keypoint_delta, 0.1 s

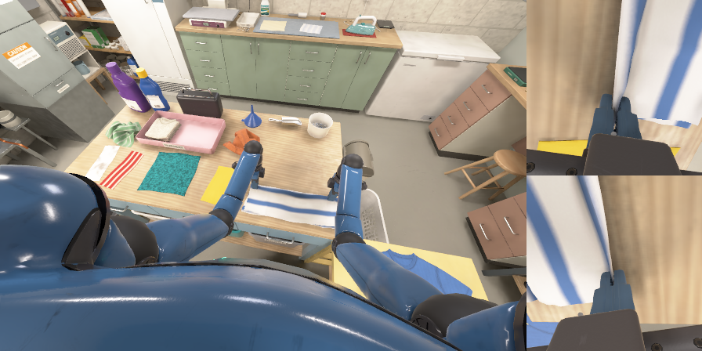R 326 772 356, -9 97 -20, 20 22 95, 2. L -40 772 422, 0 98 -22, -20 -21 -96, 7. Base. Camera 798, 0 85 53, 100 0 0

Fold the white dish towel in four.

R500500501501502503499500495 L500500501501502504499500495
